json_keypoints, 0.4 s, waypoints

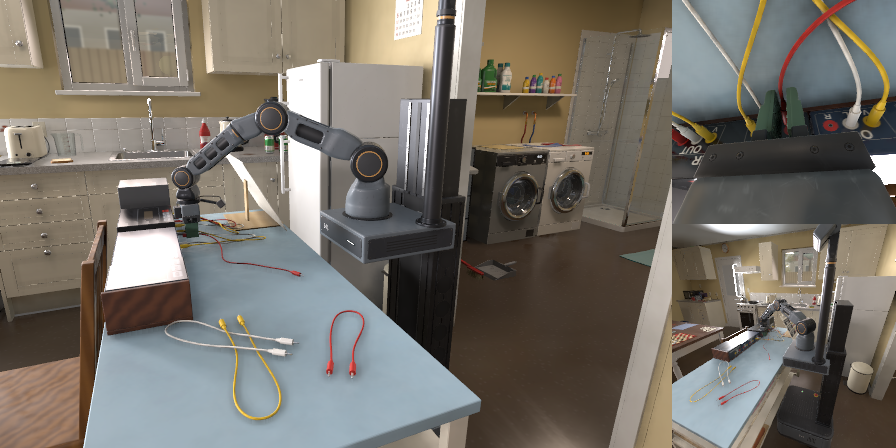R 562 -275 49, -1 0 -100, 3 100 0, 11. Base. Camera 704 1126 472, -41 -87 -28, -90 43 1
{"arm": {"points": [563.3, -274.5, 168.7, 561.4, -290.4, 48.8, 562.5, -259.8, 48.7]}, "base": [0.0, 0.0, 0.000]}

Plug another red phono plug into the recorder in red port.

{"arm": {"points": [573.1, -274.8, 168.7, 571.3, -285.5, 48.8, 572.0, -265.0, 48.7]}}
